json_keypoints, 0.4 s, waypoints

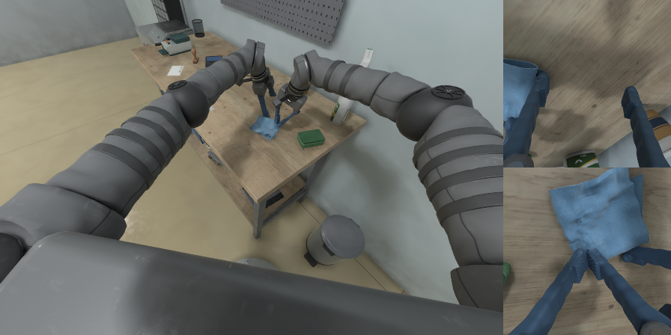R 691 -9 924, 12 23 -97, 44 86 26, 0. L 796 43 938, 29 -27 -92, 93 -13 34, 105. Camera 91 12 1416, 57 9 -82, 16 -99 0
{"right": {"points": [676.9, -36.4, 1040.5, 686.8, -17.9, 921.9, 695.7, -0.8, 927.0]}, "left": {"points": [760.5, 75.6, 1047.6, 854.2, 35.1, 958.7, 737.4, 51.5, 916.4]}}

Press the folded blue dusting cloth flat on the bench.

{"right": {"points": [673.5, -45.0, 1027.2, 683.5, -26.4, 908.7, 692.4, -9.2, 913.8]}, "left": {"points": [760.5, 75.5, 1046.5, 854.4, 35.0, 957.8, 737.7, 51.4, 915.2]}}
